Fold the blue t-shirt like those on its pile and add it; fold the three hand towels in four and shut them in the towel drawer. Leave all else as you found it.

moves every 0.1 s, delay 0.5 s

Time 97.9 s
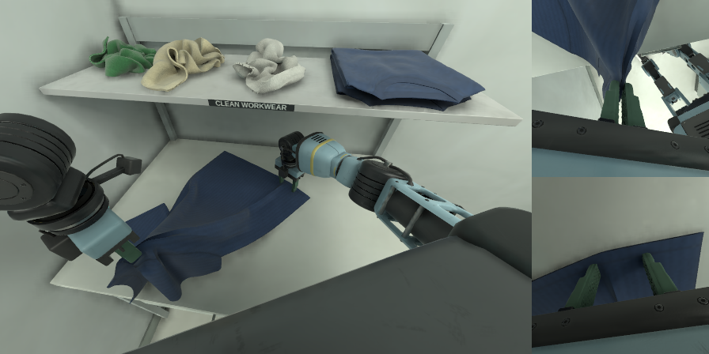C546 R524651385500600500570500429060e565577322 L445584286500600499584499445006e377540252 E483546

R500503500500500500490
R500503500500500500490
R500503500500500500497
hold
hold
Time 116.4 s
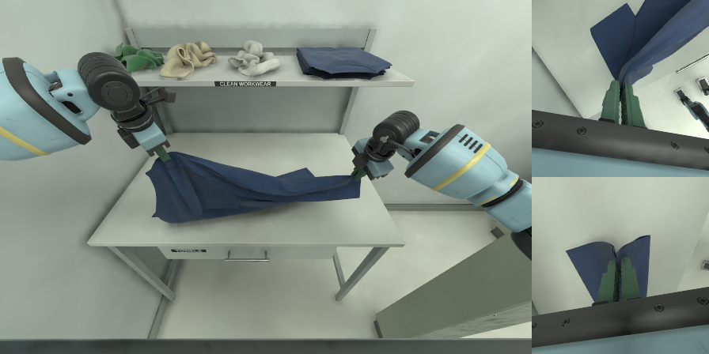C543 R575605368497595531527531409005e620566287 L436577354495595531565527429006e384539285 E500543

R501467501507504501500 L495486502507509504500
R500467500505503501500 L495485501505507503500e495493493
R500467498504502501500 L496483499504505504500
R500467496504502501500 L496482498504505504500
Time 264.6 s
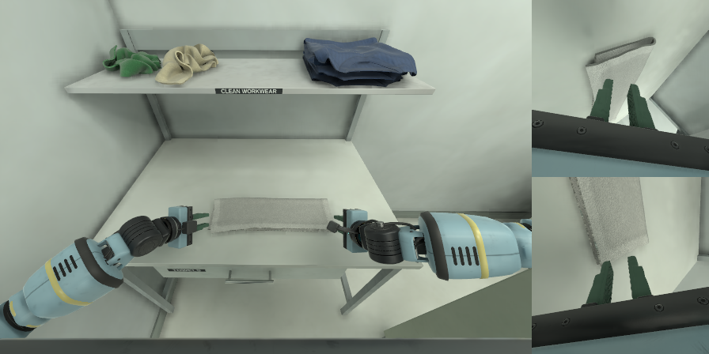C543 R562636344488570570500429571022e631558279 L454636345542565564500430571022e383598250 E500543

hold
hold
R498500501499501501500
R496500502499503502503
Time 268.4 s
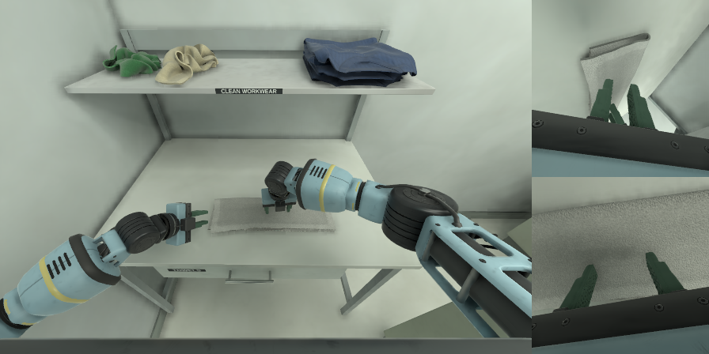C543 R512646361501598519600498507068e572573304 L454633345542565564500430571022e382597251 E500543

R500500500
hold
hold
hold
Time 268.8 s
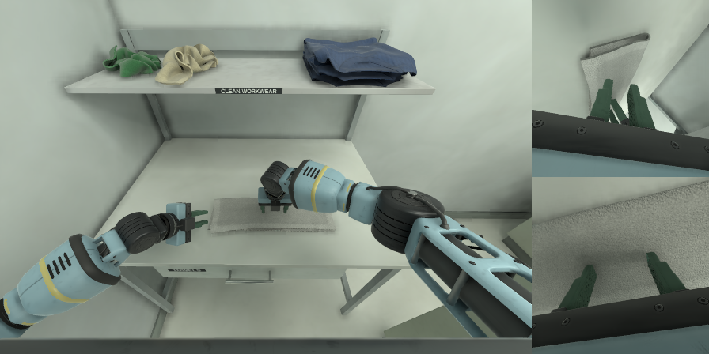C543 R509647361500598518600500501071e568574304 L454633345542565564500430571022e382597250 E500543

R500501500
R500503500
R500504500
R500505500
R500505500
R500504500
R500504500500500500497
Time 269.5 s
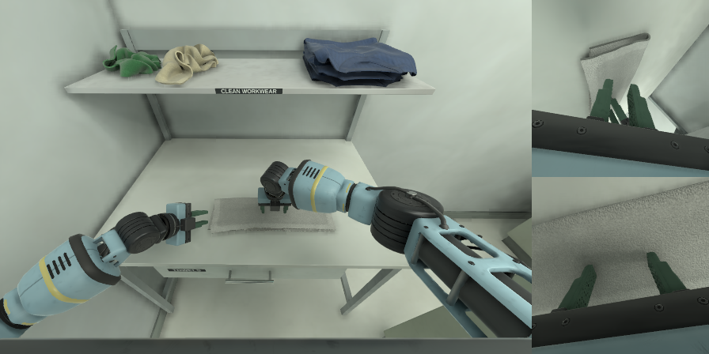C543 R509648361500598518600500501071e568574304 L454633345542565564500430571022e382597250 E500543

R500505500500500500508
R500505500
R500500500
hold
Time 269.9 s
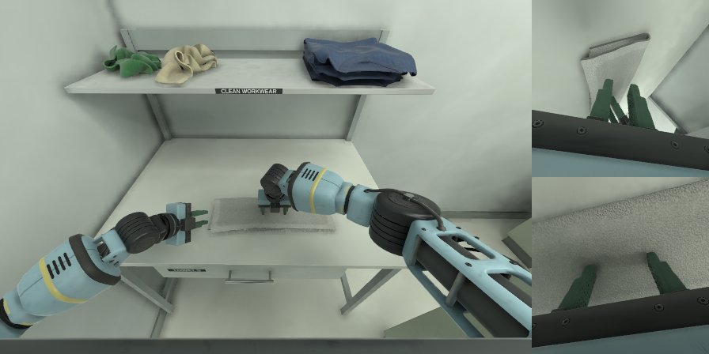C543 R509650361500598518600500501071e567575304 L454633345542565564500430571022e382597250 E500543

hold
hold
hold
hold
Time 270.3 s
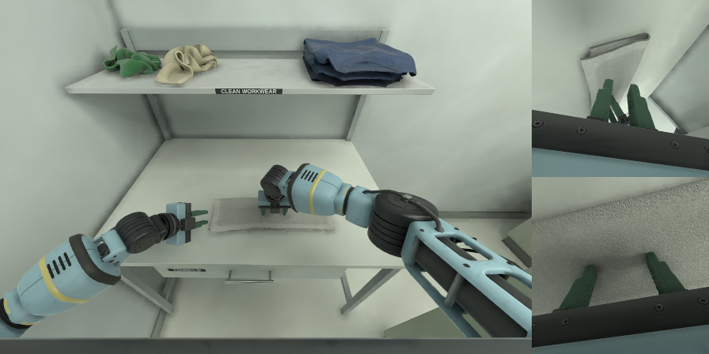C543 R509650362500598518600500501069e567576304 L454633345542565564500430571022e382597251 E500543

hold
R500502500
R500503500500500500490
R500503501500500500490
R501503501500500500490
hold
R501503500
R501504500
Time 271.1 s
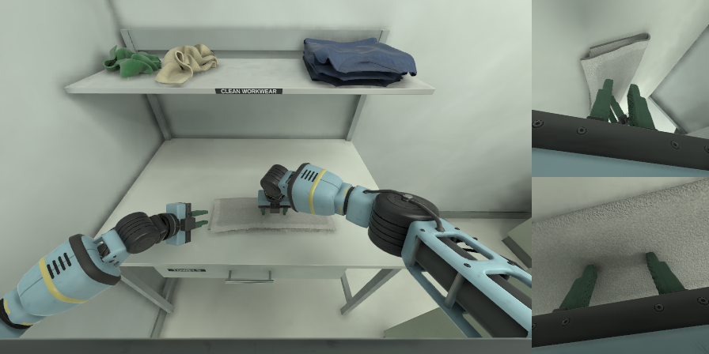C543 R509650361500598518600500501069e567576304 L454633345542565564500430571022e382597251 E500543

R501504500499500500490
R501504500499500500490
R501504500500500499490
R501504500500500499490
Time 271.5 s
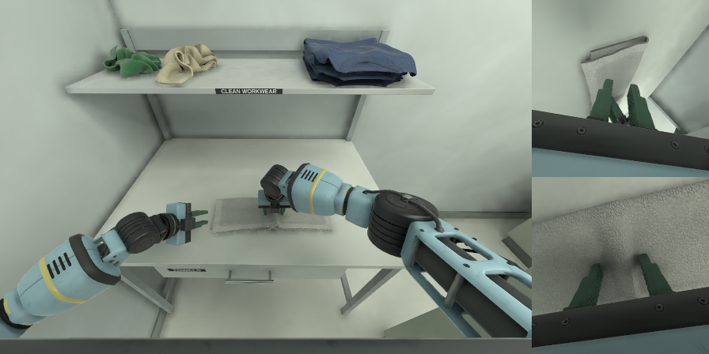C543 R509650362500598518600500501052e567576304 L454633345542565564500430571022e382597251 E500543

R501504500500500500490
hold
R502504500500500500490
R501504500500500499490
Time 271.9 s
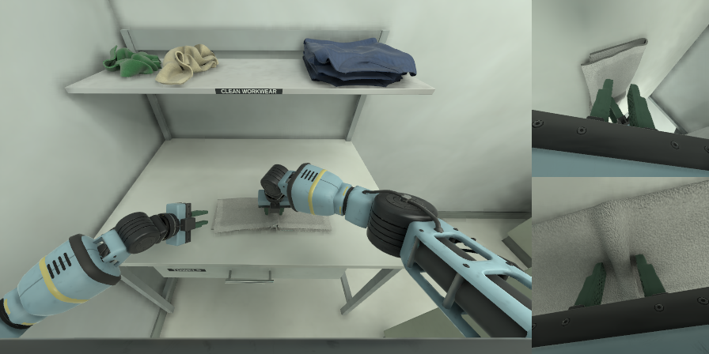C543 R509651362500598517600500501042e566576304 L454633345542565564500430571022e382597251 E500543

R501504500500500499490
R501504500500500500490
R501504500500500500491
R501504500500500500492
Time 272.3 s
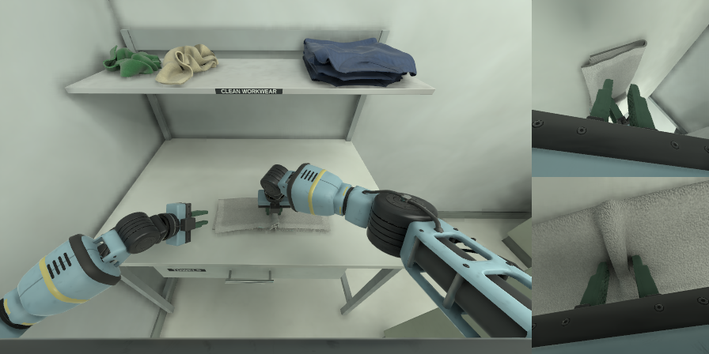C543 R509651362499598518600500501025e567576304 L454633345542565564500430571022e382597251 E500543

R501504500500500500493
R501504500499500500493
R501504499499500500494
R500504499500500500494
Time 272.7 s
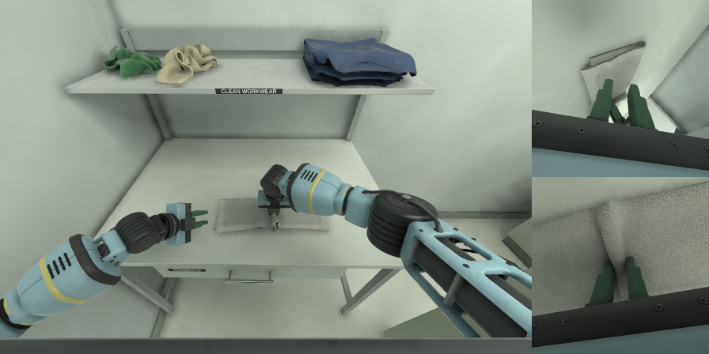C543 R509651362500598518600500501014e567576304 L454633345542565564500430571022e382597251 E500543

R500504500500500500494
hold
hold
hold
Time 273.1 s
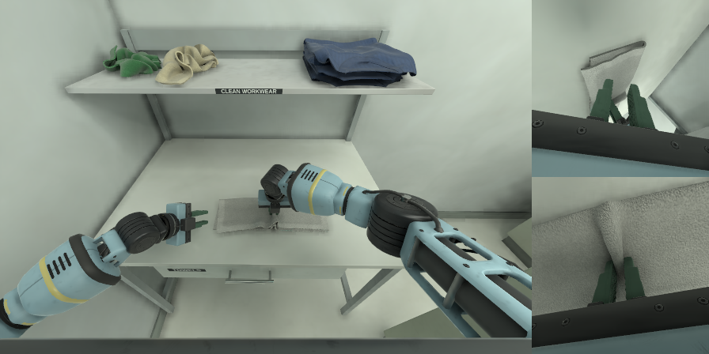C543 R509650362500598517600500501013e567576304 L454633345542565564500430571022e382597251 E500543

hold
R500498500
R500495500
R500492500
R500487500
R500483500
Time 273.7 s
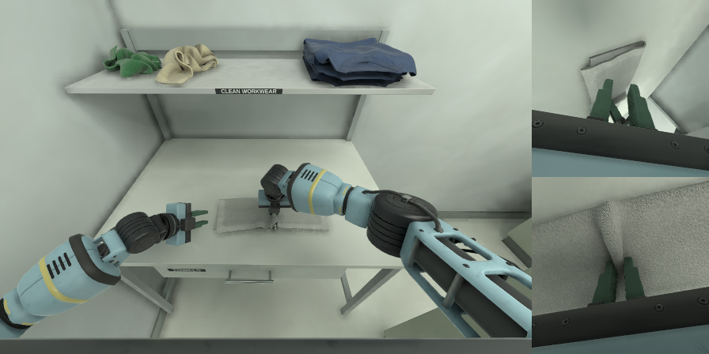C543 R509650362500598517600500500012e567576304 L454633345542565564500430571022e382597251 E500543

R500480499
R500478499
R500476500
R500475500
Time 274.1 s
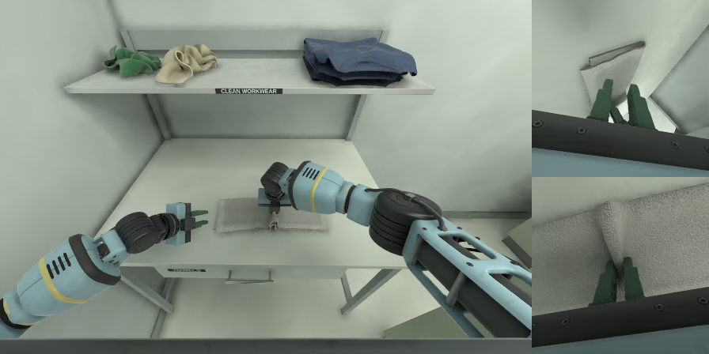C543 R509647362500598517600500501011e568574304 L454633345542565564500430571022e382597250 E500543

R500474500
R500473500e504484504
R500472499
R500472499
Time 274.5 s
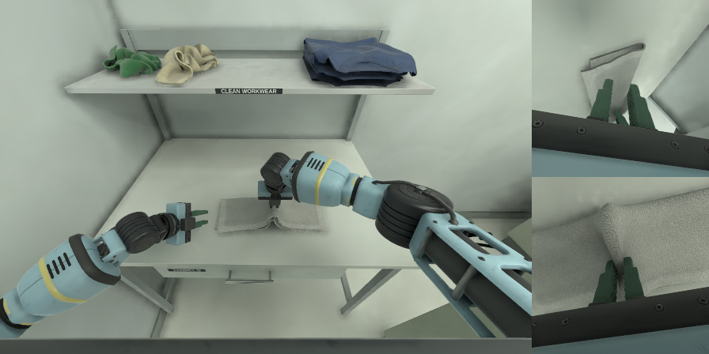C543 R509637362500598517600500501011e571570305 L454633345542564564500430571022e382597250 E500543

R499473499
R500473499
R501474499
R504476498
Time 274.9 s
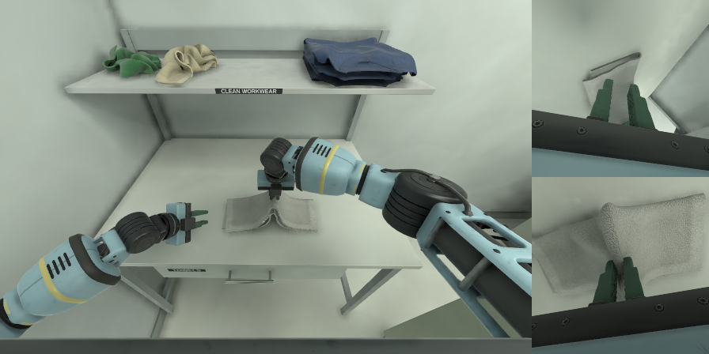C543 R509626362500598518600500501011e573566307 L454633345542565564500430571022e382597251 E500543

R507476497
R511478495e514487500
R515479493e518487499
R518481491
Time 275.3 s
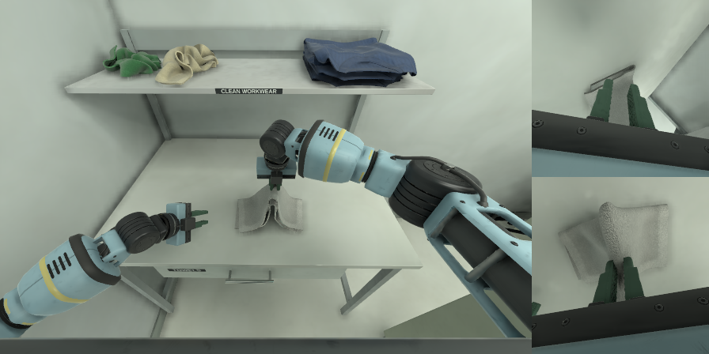C543 R510613361500598517600500501011e575558308 L454633345542565564500430571022e382597251 E500543

R520482491
R520484490
R520486490
R519488491
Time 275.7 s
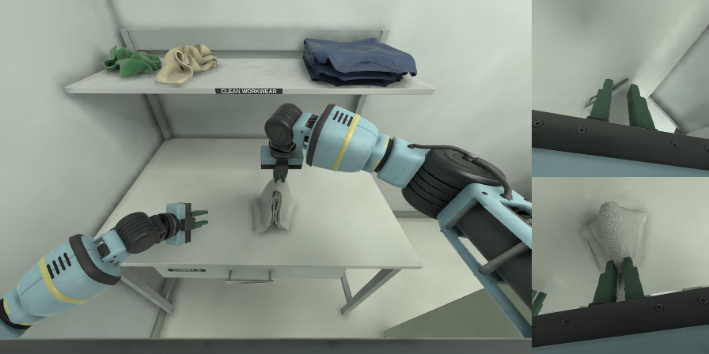C543 R514603359500598518600500501011e581553308 L454633345542565564500430571022e382597250 E500543

R518489492
R516491493
R513493494
R510495496
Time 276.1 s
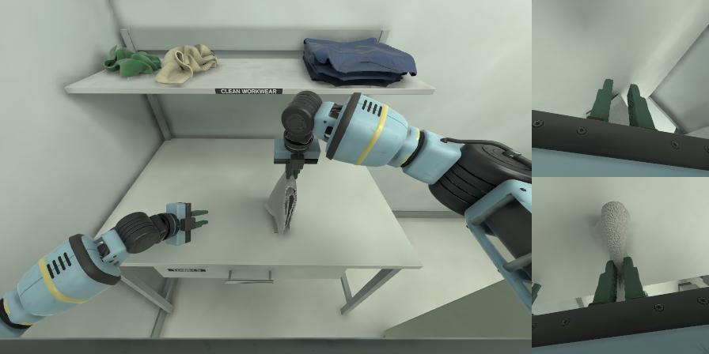C543 R523596355500598518600500501011e590550306 L454633345542565564500430571022e382597250 E500543

R507496497
R503498498
hold
hold
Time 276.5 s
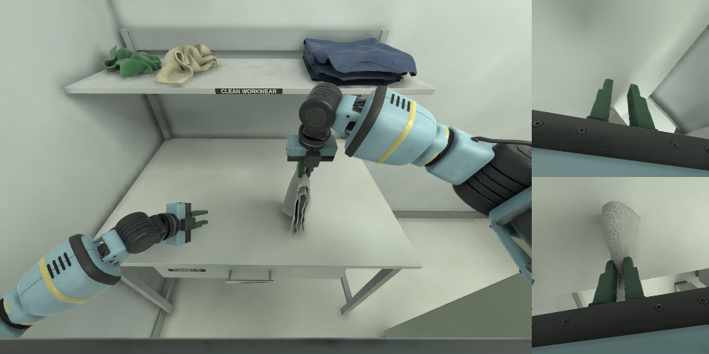C543 R530592352500598517600500501011e596549304 L454633345542565564500430571022e382597251 E500543

hold
hold
hold
B491499500
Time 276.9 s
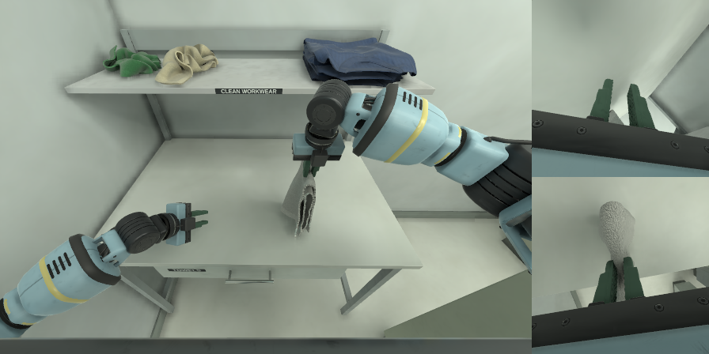C543 R532590351500598517600500501011e599549303 L454633345542565564500430571022e382597251 E500543

B477497500
R501498496 B464495500
B459494500
B464495500
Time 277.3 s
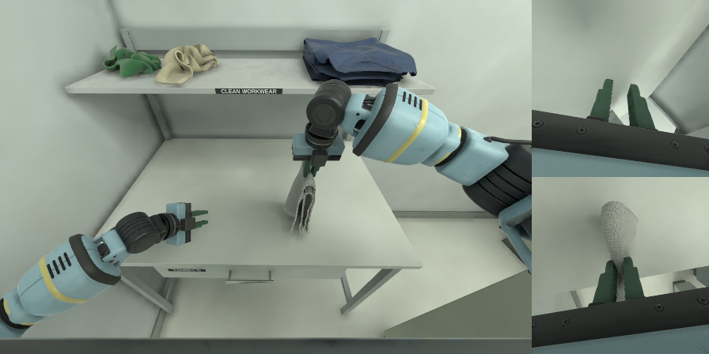C543 R532590351500599517600500501011e599549303 L454633345542565564500430571022e382597251 E500543

B479497500
hold
hold
hold
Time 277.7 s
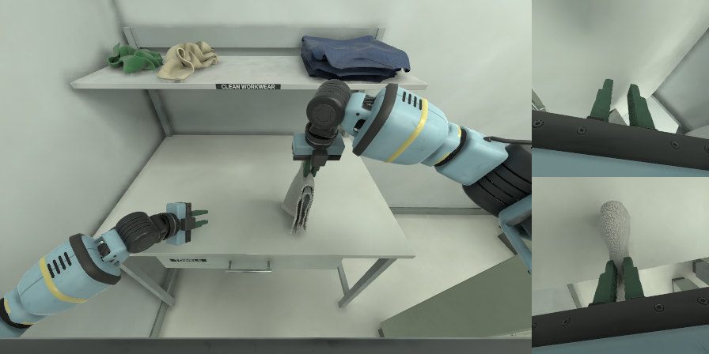C543 R532590351500598517600500501011e599549304 L454633345542564564500430571022e382597251 E500543

hold
hold
hold
hold
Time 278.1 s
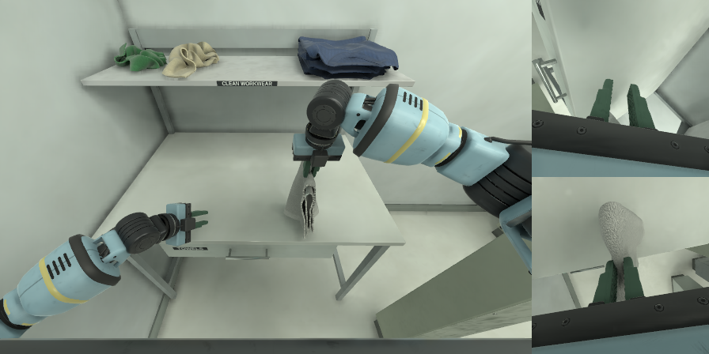C543 R533590351500599517600500501011e599549302 L454633345542565564499430571022e382597250 E500543

hold
hold
L502500495500499501500
L505501491499498502500
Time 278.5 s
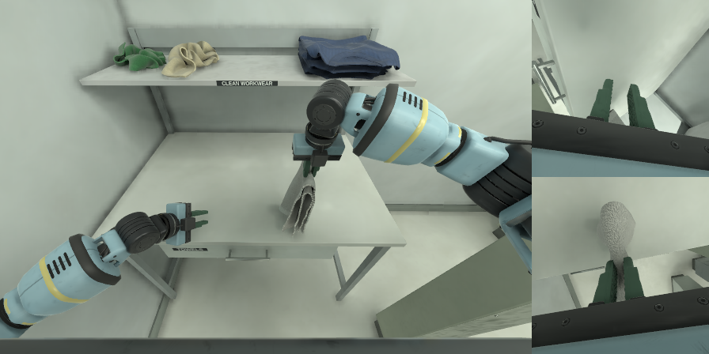C543 R532590351500598517600500501011e599549303 L454633345542565564500430571022e382597251 E500543

L508503487499496503500
L509504483499495504503
L511506479499494505500
L513508478498493506500
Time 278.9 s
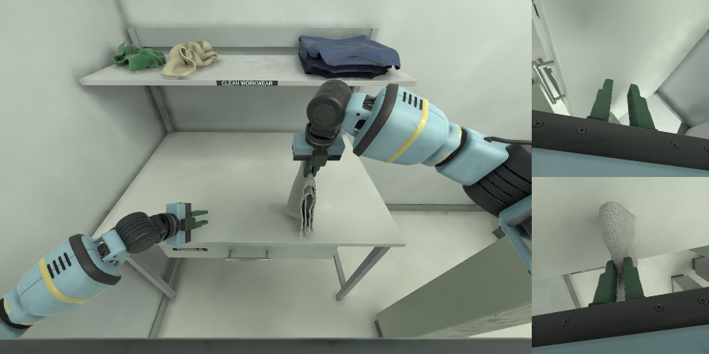C543 R532590351500599517600500501011e599549303 L454633345542565564500430571022e382597251 E500543

L515511477498492507500
L516513478498491508503e524521496
L517515480498491508500e528521499
L518515484498491508500e531521499
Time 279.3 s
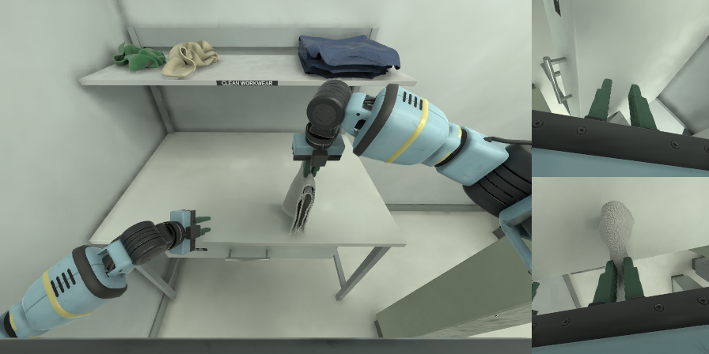C543 R532590351500599517600500501011e599549303 L458635337533568566499431572025e386603247 E500543

L519518487498493506500e529518499
L519520489498497505500
L519524491499499504500
L519524493499499503500
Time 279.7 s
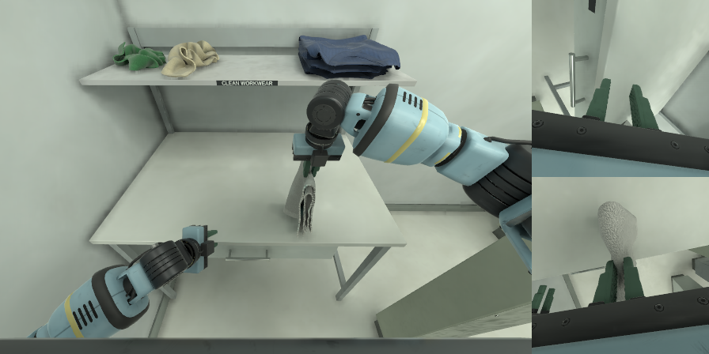C543 R532590351500599517600500501011e599549303 L465640327516573567497433574028e396612245 E500543

L517524494499499503500
L516524496499499503500e517506499
L514522497499499502500e515505501
L511518499
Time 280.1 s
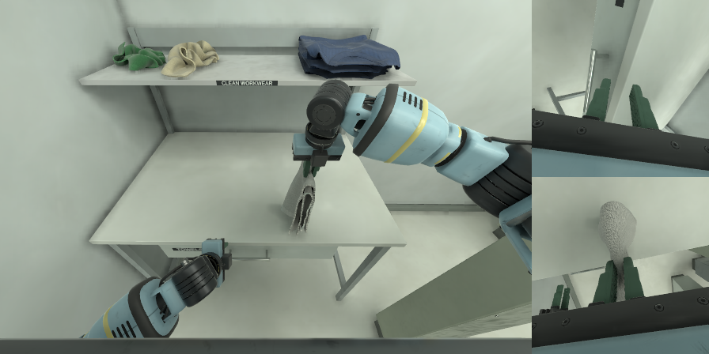C543 R532590351500599517600500501011e599549303 L474649322505575566497434575028e407619244 E500543

L508516499499500501500
L506510500
L503505500500500501500
L501502500
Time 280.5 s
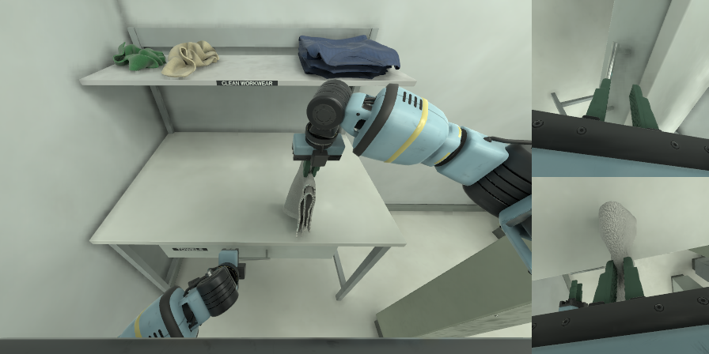C543 R532590351500598517600500501011e599549303 L480659320501576565499435576028e414622243 E500543

hold
hold
hold
hold
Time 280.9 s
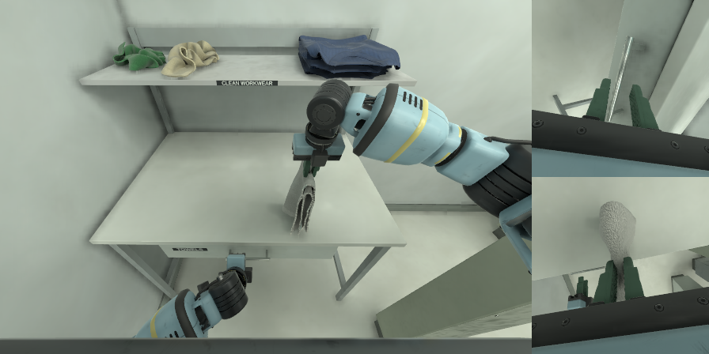C543 R532590351500598517600500501011e599549303 L484664320500577564500436577028e419623243 E500543

hold
hold
hold
hold
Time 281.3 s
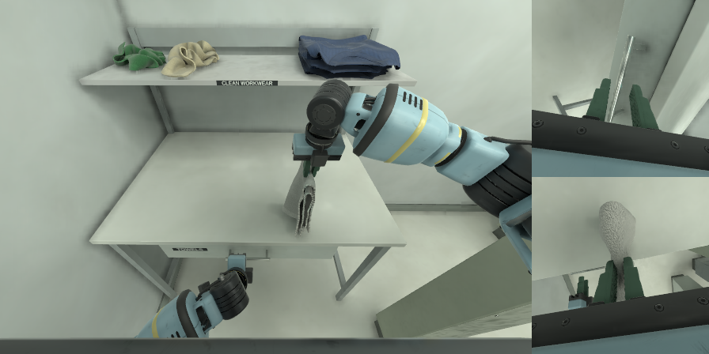C543 R532590351500599517600500501011e599549303 L484665320500577564500436577028e419624243 E500543

hold
hold
hold
hold
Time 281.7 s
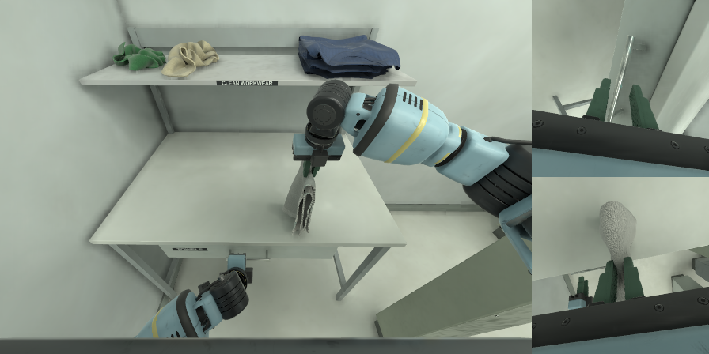C543 R532590351500599517600500501011e599549303 L484665320500577564500436577028e419624243 E500543

hold
hold
hold
hold
